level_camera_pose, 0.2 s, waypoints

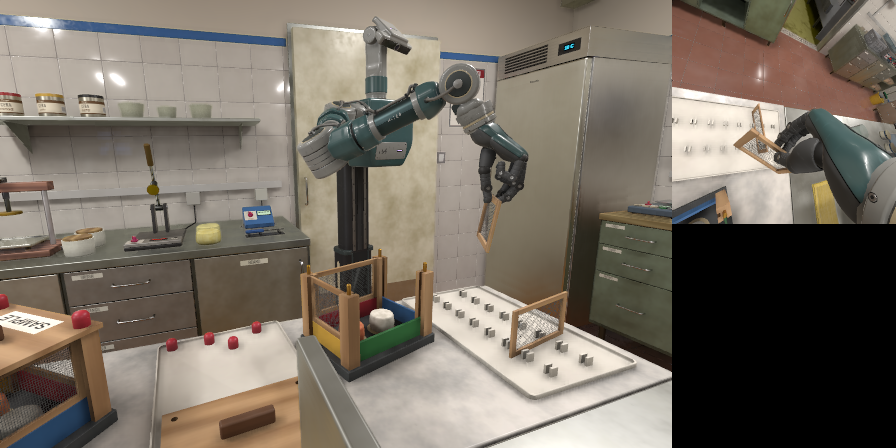R 306 87 685, -15 99 4, 97 15 -19, 2, tips 15 39 125, 24 56 126, 6 55 126, -10 41 61, -21 40 56. Base. Camera 406, 0 19 98, 100 2 0
R577522421485599504597515481002t500500500i500500500m500500500r500500500l500500500 B500500500

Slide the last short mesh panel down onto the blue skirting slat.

R570521426481598502598519498000t500506498i499498499m500497499l500500501
